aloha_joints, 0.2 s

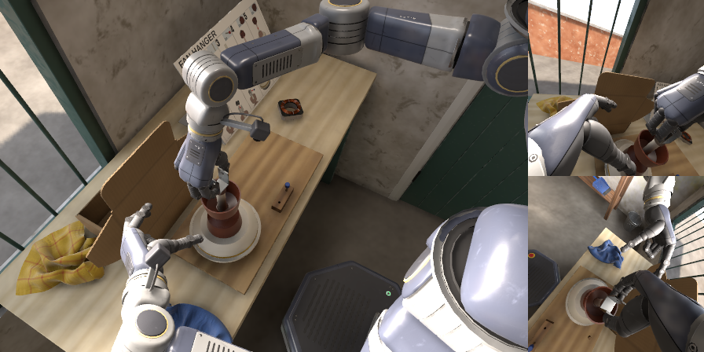R joints -2 80 -80 63 83 -78 -25, 479 99 301, -1 -34 -94, 4 94 -34, 29, tips 19 24 124, 24 68 125, 6 67 125, -10 43 56, -22 42 51. L joints 74 31 -58 92 80 -72 9, 499 226 303, 1 -82 -57, -100 -1 0, 96, tips 15 12 123, 24 -105 124, 6 -106 126, -10 -40 66, -22 -39 60. Torso joints 705. Base. Camera 229 390 910, 24 -48 -84, -87 -48 3
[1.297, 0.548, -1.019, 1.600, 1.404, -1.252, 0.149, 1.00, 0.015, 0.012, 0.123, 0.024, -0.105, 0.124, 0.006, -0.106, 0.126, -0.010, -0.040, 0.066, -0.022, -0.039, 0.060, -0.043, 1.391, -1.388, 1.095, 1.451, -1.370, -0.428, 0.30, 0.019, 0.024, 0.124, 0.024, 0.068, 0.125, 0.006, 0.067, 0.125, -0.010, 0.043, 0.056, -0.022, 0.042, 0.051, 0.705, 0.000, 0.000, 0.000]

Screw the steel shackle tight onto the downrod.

[1.297, 0.548, -1.019, 1.601, 1.404, -1.252, 0.150, 1.00, 0.015, 0.011, 0.123, 0.024, -0.106, 0.125, 0.006, -0.106, 0.126, -0.010, -0.040, 0.065, -0.021, -0.039, 0.059, -0.046, 1.392, -1.391, 1.094, 1.451, -1.376, -0.432, 0.15, 0.017, 0.048, 0.117, 0.022, 0.056, 0.122, 0.005, 0.056, 0.121, -0.010, 0.043, 0.055, -0.021, 0.041, 0.051, 0.705, 0.000, 0.000, 0.000]
